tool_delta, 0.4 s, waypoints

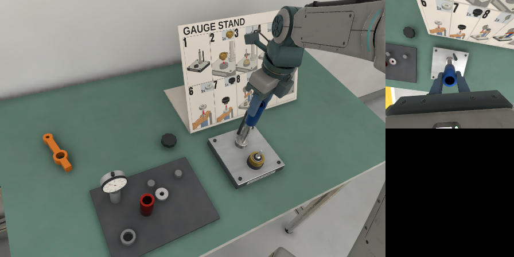R 234 499 498, 0 100 1, 74 -1 67, 30. Base. Camera 1537, 11 77 63, 99 -15 0

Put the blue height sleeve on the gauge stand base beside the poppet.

R499499524501499500470 B500500500
